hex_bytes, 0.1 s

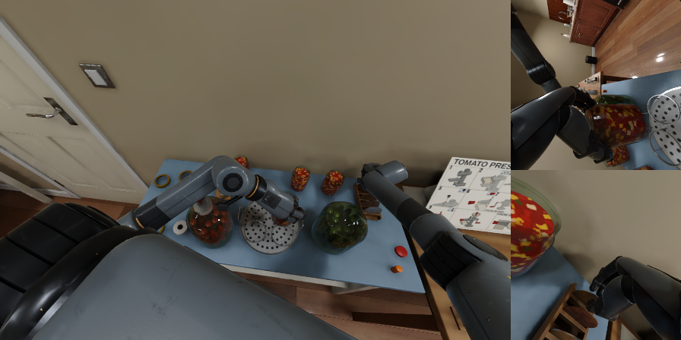R 504 696 459, 25 97 -6, 13 2 99, 15, tips 17 31 124, 25 62 124, 6 62 125, -13 40 67. L 93 501 248, 44 77 47, -72 -1 69, 68, tips 16 -2 125, 27 -88 125, 6 -85 124, -14 -42 57. Base. Head 25 53. Camera 769, 0 80 60, 100 0 0

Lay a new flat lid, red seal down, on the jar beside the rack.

800800800800800800D798008008008008008008008008008008008008616F886F8117FA80B71A800800800800800800800800800800800800800800800800800
